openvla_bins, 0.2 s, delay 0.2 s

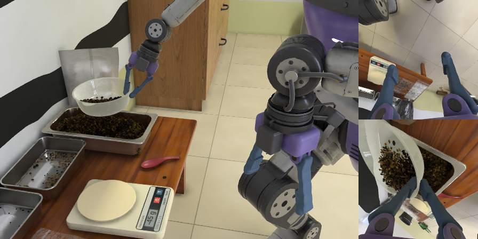R -155 -85 1075, -45 85 27, 89 44 9, 2. L 159 107 565, 1 86 51, 54 42 -73, 100. Camera 636, -1 -86 -51

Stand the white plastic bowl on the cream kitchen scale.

131 138 112 128 130 130 0 125 131 123 128 128 128 255
